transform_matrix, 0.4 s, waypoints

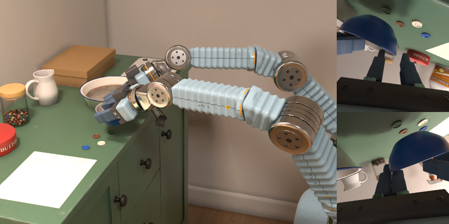R 734 107 84, 74 49 -47, -47 87 17, 6. L 712 194 88, 85 -21 -48, 9 96 -26, 32. Camera 136 1382 717, 29 -85 -43, -95 -31 -1
right matrix: -0.488 -0.468 0.736 0.734 -0.093 0.867 0.490 0.107 -0.868 0.171 -0.467 0.084; gripper: 0.006
left matrix: -0.520 0.090 0.849 0.712 -0.179 0.961 -0.212 0.194 -0.835 -0.262 -0.484 0.088; gripper: 0.032

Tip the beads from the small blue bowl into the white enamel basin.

right matrix: -0.487 -0.468 0.737 0.734 -0.090 0.867 0.491 0.104 -0.869 0.172 -0.464 0.087; gripper: 0.000
left matrix: -0.521 0.090 0.849 0.650 -0.179 0.961 -0.212 0.215 -0.835 -0.262 -0.484 0.121; gripper: 0.064
